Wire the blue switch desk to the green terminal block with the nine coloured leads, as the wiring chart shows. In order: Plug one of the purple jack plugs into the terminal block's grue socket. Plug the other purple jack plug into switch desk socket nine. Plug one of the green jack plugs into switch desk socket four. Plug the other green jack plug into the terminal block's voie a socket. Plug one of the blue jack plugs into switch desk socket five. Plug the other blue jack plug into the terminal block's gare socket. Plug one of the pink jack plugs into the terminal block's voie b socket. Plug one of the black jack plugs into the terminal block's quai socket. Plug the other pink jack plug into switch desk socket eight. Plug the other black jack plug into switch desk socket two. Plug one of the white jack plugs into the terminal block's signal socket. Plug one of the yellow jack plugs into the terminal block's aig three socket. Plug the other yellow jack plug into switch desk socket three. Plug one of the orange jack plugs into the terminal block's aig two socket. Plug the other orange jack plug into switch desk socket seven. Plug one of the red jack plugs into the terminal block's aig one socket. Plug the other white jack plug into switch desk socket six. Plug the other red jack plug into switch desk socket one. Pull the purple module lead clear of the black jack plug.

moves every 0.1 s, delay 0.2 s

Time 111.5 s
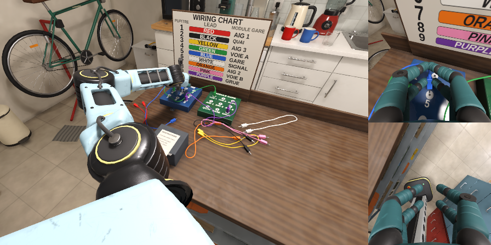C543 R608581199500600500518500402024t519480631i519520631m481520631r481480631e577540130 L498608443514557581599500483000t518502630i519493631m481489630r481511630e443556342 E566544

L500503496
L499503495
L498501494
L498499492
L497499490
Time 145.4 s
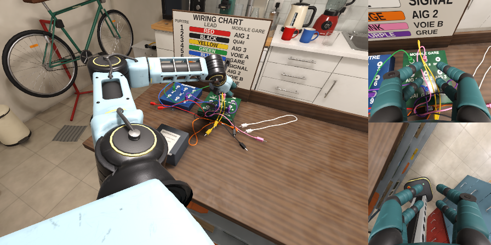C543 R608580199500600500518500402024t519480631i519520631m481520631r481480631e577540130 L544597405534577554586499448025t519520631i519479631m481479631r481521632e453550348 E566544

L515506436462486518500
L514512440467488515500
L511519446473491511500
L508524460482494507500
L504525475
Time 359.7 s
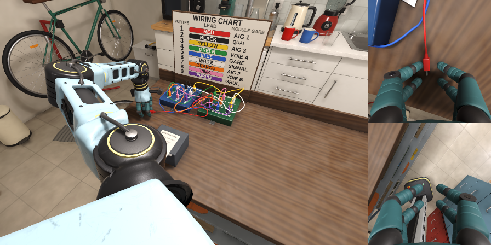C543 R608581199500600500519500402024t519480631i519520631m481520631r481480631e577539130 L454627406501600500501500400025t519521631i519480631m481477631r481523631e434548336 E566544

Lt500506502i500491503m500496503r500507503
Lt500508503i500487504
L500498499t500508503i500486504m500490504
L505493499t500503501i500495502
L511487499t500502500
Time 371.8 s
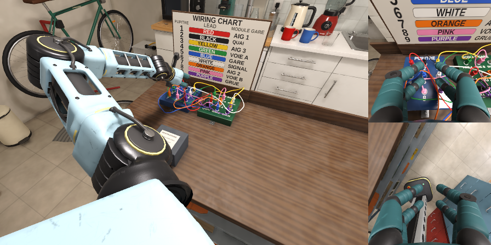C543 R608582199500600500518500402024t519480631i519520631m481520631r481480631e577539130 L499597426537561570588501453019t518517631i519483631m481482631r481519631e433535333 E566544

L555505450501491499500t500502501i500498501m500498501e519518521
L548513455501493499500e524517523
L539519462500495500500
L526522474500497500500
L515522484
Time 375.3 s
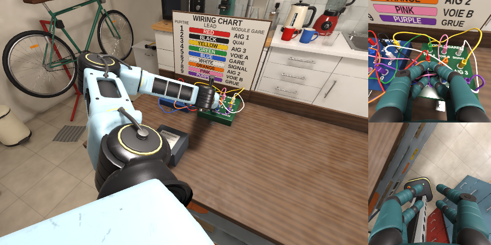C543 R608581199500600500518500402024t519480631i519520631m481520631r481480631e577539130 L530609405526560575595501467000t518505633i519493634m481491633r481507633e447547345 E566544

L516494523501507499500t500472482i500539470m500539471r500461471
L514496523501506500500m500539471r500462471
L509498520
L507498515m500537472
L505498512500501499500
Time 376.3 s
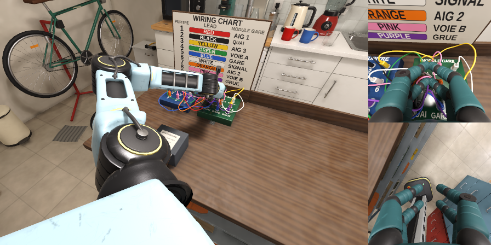C543 R608581199500600500518500402024t519480631i519520631m481520631r481480631e577539130 L538606417533561572591500458000t518503632i519494633m481493632r481504631e453550348 E566544

hold
hold
hold
hold
hold
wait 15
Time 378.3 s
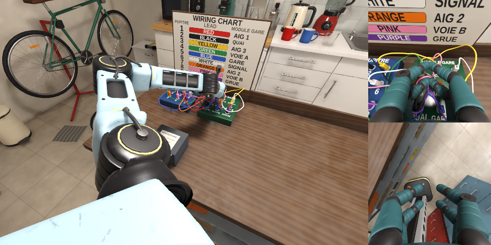C543 R608582199500600500518500402024t519480631i519520631m481520631r481480631e577539130 L539606418533560573591500458000t518503632i519494633m481494632r481504631e453550348 E566544

hold
hold
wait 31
L497496492500503500500
L495493486500507500500
L494491480500511500500
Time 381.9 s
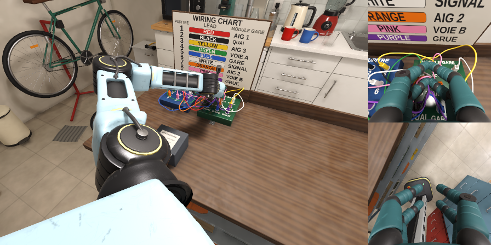C543 R607581199500600500518500402024t519480631i519520631m481520631r481480631e577539130 L539606418533560573591500458000t518503632i519494633m481494632r481504631e453550348 E566544

L493492478500514499500
L492495478500515499500
L491498478500516500500
L490501478500516500500
L489503479500516500500t500474483i500538471m500536473r500465473e481491486
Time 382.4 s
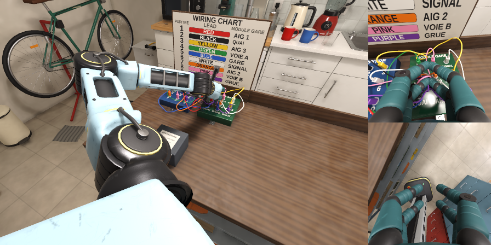C543 R607581199500600500518500402024t519480631i519520631m481520631r481480631e577539130 L537603411544560567584500445000t518503632i519494633m481494632r481504631e446546344 E566544

L489505481500513500500t500483489i500528480m500527482r500475482
L489507484500510500500t500501497i500507493m500506494r500496495
L493506489500507500500t500514499i500490498m500490499r500513499
Lt500514500i500488499m500487499r500515500
Lm500487501r500515501
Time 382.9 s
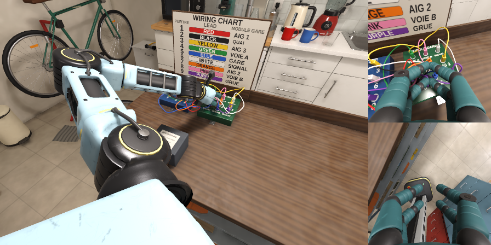C543 R608581199500600500518500402024t519480631i519520631m481520631r481480631e577539130 L533605402557560557570501429000t518506631i519494631m481493631r481506631e439542339 E566544

L498499498m500494501r500507501
L494494496r500502500
L490490494r500499500
L488487493m500501500
L488488493
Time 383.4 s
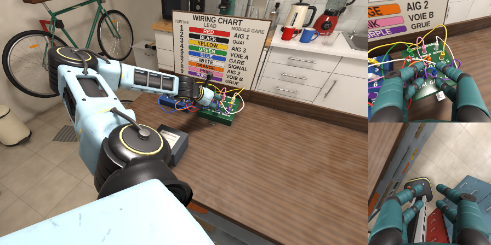C543 R608581199500600500519500402024t519480631i519520631m481520631r481480631e577539130 L531605401558560555569501427020t518518631i519482631m481481631r481520631e437541338 E566544

L491491495
L494495498
hold
hold
hold
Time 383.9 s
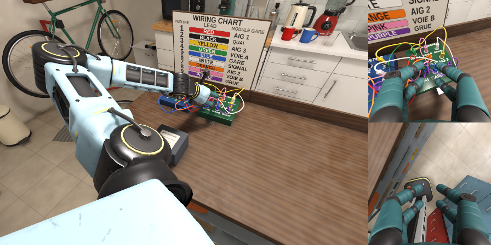C543 R608581199500600500518500402024t519480631i519520631m481520631r481480631e577539130 L528601399558560555569501427020t518518631i519482631m481481631r481519631e434538334 E566544

L500500511t500497500i500503500m500504500r500496500
L501502523t500495498i500508498m500509497r500492497
L503507529t500497500i500503500m500503500r500497500
L504511526t500495498i500507497m500508497r500492497
L503510517t500498501i500502501m500502501r500498501
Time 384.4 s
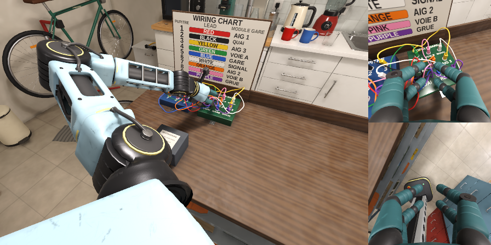C543 R608581199500600500518500402024t519480631i519520631m481520631r481480631e577539130 L528602404558560555568500427013t518515630i519486630m481486630r481514630e436538336 E566544

L501507508t500497501i500502501m500503501r500498501
L499505501i500501502r500499502
L499503499t500496501i500503501m500503501r500497501
Lt500495500i500504500m500504500r500496500
L500501500t500495500i500505500m500505500r500495500
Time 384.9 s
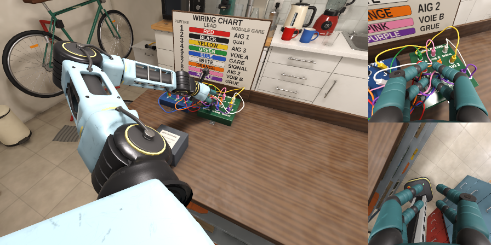C543 R607581199500600500518500402024t519480631i519520631m481520631r481480631e577539130 L529606409558560555568500427006t518511631i519489631m481490631r481511631e440540339 E566544

L500502500t500494500i500505500m500506500r500494500
Lt500494500i500505500m500507499
L500504500t500494500i500506500m500503499r500497499
L500506500t500495499i500507499
L500508500t500488494i500516492m500518492r500482492
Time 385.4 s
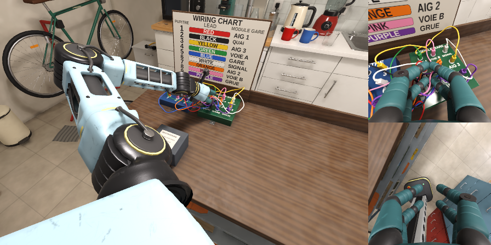C543 R608581199500600500518500402024t519480631i519520631m481520631r481480631e577539130 L529606409558560555569501427000t518505633i519492632m481491633r481509633e440540340 E566544

L500508500t500480487i500529481m500531482r500469482
L500508501t500473481i500539470m500540471r500460471
L500508501i500538471m500539471
L500508501
L500508501t501475483
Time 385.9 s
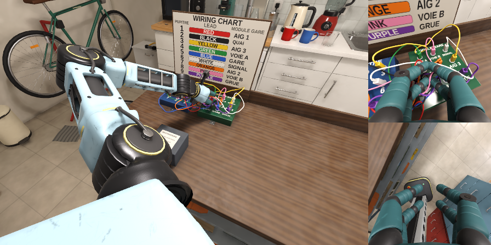C543 R608581199500600500518500402024t519480631i519520631m481520631r481480631e577539131 L529608410558559555569501427000t518502631i519493632m481493632r481508632e441541341 E566544

hold
hold
Lt500475483
hold
hold
Lr500462472
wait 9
Lr500462472
L500508502499500500500
hold
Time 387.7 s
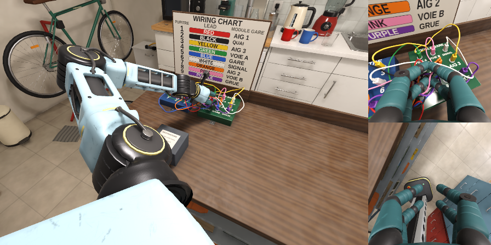C543 R608581199500600500518500402024t519480631i519520631m481520631r481480631e577539131 L529608410558559556569501427000t518502631i519493632m481493632r481507632e441542341 E566544

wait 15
L500509502
hold
L500510502
hold
hold
hold
hold
hold
L500505501t500478486i500534475m500535475r500465476
L499501500t500493494i500517488m500518488r500482489
L499500500t500511499i500495497m500496497r500504498
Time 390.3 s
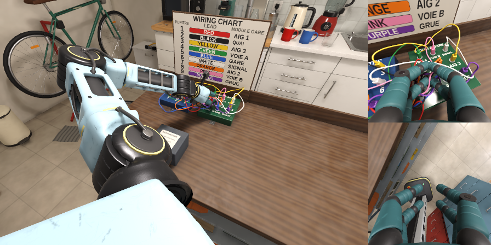C543 R608581199500600500518500402024t519480631i519520631m481520631r481480631e577539131 L529608410558559555569501427000t518502631i519493632m481493632r481507632e441542342 E566544

L498499499t500515500i500487499m500488499r500513499
L493493494t500515501m500486500r500514500
L486484487i500490501r500512501
L475473478499500501500m500494500r500508500
L467466472497500503500m500499500r500502500
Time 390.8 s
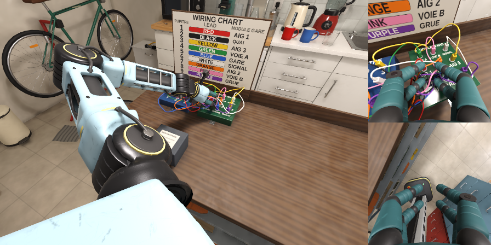C543 R608581199500600500519500402024t519480631i519520631m481520631r481480631e577539130 L528607408558560555569500427016t518516631i519484631m481484631r481516631e439540339 E566544

L464466471494500506500e495437467
L467470474491500509500r500499500e510429468
L470473477490500512500m500501500r500498500e506448470
L467474476486500515500
L459476472482501519500t500504500i500496500m500497500r500503500
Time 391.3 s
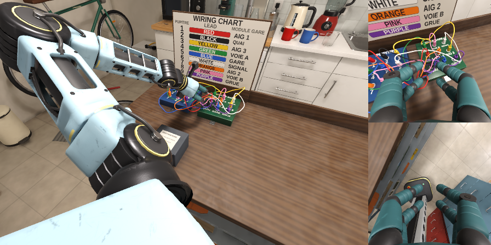C543 R608581199500600500518500402024t519480631i519520631m481520631r481480631e577539130 L514595398553568551569500428025t518521631i519480631m481479631r481522631e435522328 E566544

L452478467477502522500t500516500i500484500m500484500r500516500e481501475
L448480466475502524500t500527500i500473500m500473500r500527500e484508484
L446483465475501524500t500533500i500465500m500465500r500535500e485514491
L445486466475501524500t500527500i500471500m500471500r500529500e486518496
L447488468478500522500i500478499m500479499r500522499e487519497
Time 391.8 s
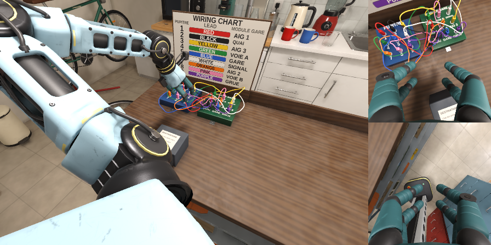C543 R608581199500600500518500402024t519480631i519520631m481520631r481480631e577539130 L495586386529591529569501428064t518542632i519461632m481461632r481539632e430516316 E566544

L450490470482500518500t500509499e488519496
L457492475487500514500e488518494
L465494479490500510500m500498500e489517493
L477497486e493512496
Le497507499
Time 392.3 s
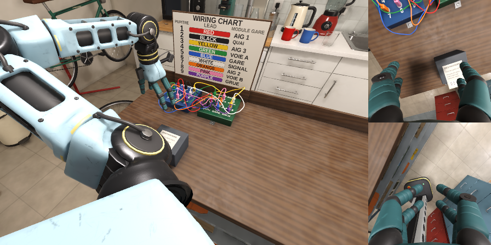C543 R608582199500600500518500402024t519480631i519520631m481520631r481480631e577539130 L474582373505600504569500427112t518566631i519434631m481435631r481566631e424524312 E566544

L496500497498500502500
hold
L499499499
hold
hold
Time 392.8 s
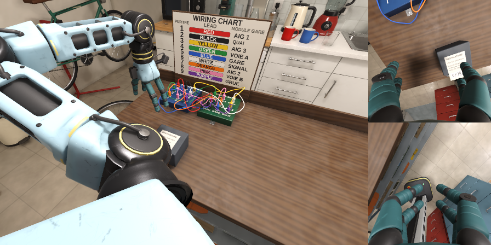C543 R608581199500600500518500402024t519480631i519520631m481520631r481480631e577539130 L470581371501600500569500427112t518566631i519434631m481434631r481567631e422527311 E566544

hold
hold
hold
hold
hold
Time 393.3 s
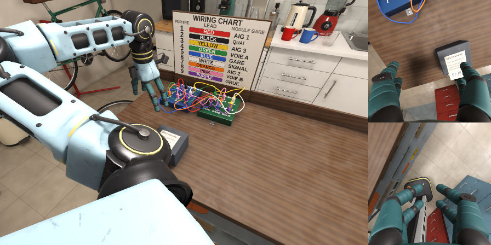C543 R608581199500600500518500402024t519480631i519520631m481520631r481480631e577539130 L470581371500600500569500427112t518566631i519434631m481434631r481567631e422526311 E566544

hold
hold
hold
hold
hold
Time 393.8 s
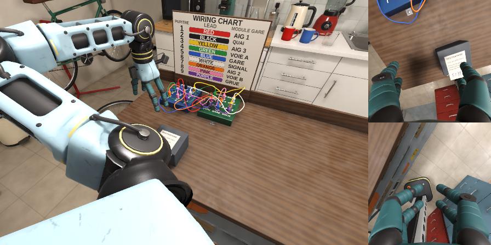C543 R608581199500600500518500402024t519480631i519520631m481520631r481480631e577539130 L470581371500600500569500427112t518566631i519434631m481434631r481567631e422526311 E566544

done
